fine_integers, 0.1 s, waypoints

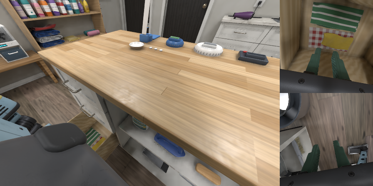R 240 -459 499, 0 -1 -100, -100 0 0, 31. L 163 559 449, 9 -5 -99, 100 -2 9, 25. Base. Head 35 44. Camera 266 47 1042, 59 41 -69, 57 -82 0
23967,-45891,49894,22173,-22146,138,3131,16307,55870,44850,21740,21268,357,2486,0,0,0,6096,7664

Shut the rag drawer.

23923,-45878,49842,22128,-22233,118,3131,16298,55866,44864,21744,21281,360,2486,3,-16,1,6260,7622
